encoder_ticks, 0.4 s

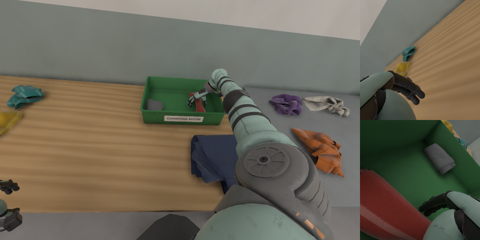R joints 54 63 -31 17 134 -97 -66, 499 -596 24, -5 -7 -100, 63 77 -9, 78, tips 12 -5 104, 18 84 105, 4 87 104. L joints 31 41 -25 134 55 -112 83, 462 173 108, 17 -1 -98, -98 9 -17, 44, tips 13 -11 104, 18 -68 105, 3 -68 106. Torso joints 223. Base. Head -42 40. Camera 133 -58 547, 47 -51 -72, -66 -74 10
2663,2765,1700,2247,3574,941,1297,78,12,-5,104,18,84,105,4,87,104,2396,2513,1763,3573,2672,777,2988,44,13,-11,104,18,-68,105,3,-68,106,223,0,0,2048,1572,2503

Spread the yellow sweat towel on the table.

2676,2744,1781,2189,3543,909,1268,77,12,-5,104,18,85,105,4,85,105,2395,2513,1762,3572,2671,778,2988,44,13,-11,104,18,-68,105,4,-67,106,224,0,0,2048,1572,2503
